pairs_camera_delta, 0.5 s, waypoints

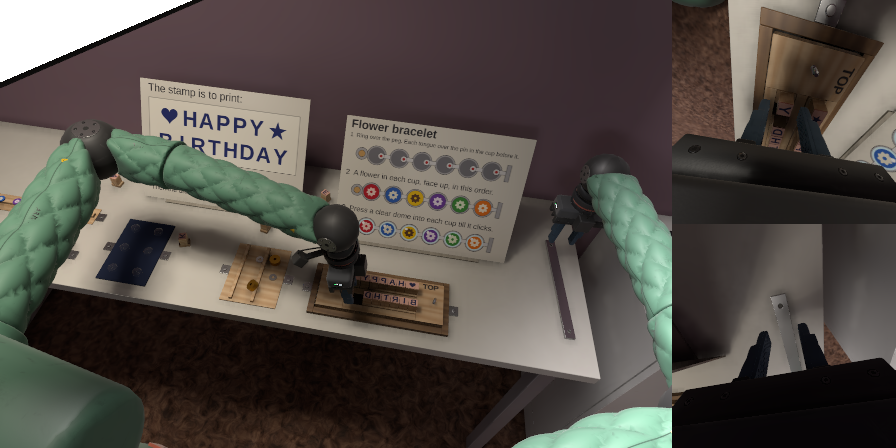R 537 33 1099, -3 63 78, 99 11 -5, 36. L 30 143 1007, 15 65 75, 17 -76 63, 36. Camera 1724, 3 -63 -78

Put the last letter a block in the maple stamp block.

R: position x=+0 y=+0 z=+0 | L: position x=-60 y=-12 z=-16 rotation rx=+0.4 ry=+3.6 rz=+4.3
